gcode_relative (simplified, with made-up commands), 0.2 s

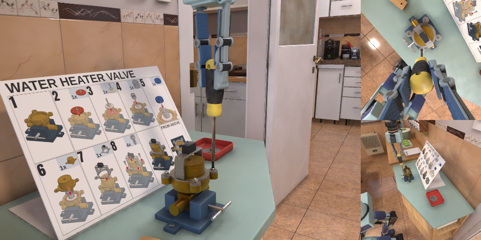R 434 202 1105, -1 0 -100, 86 -51 -1, 31. Base. Camera 239 718 1157, 44 -87 -23, -90 -44 -3

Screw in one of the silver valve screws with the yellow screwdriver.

G91 G1 X0.9 Y0.2 Z-0.1 A-0.3 B0.0 C-24.8 S22.1
